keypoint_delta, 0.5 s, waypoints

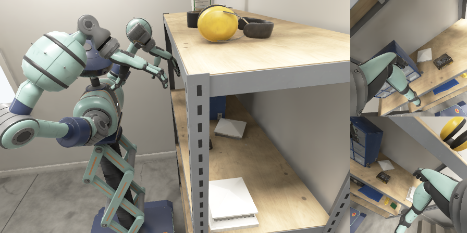R -133 264 621, 0 100 0, 100 0 9, 96, tips 15 -36 107, 21 129 107, 4 130 109, -13 129 106. L -68 339 943, 0 100 0, -100 0 -9, 96, tips 15 12 123, 21 -106 124, 4 -106 125, -13 -107 122. Camera 1721, -4 51 86, 100 8 0

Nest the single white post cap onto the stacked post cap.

R495533475513503545513490527t500499499i500500499m500501499r500502498
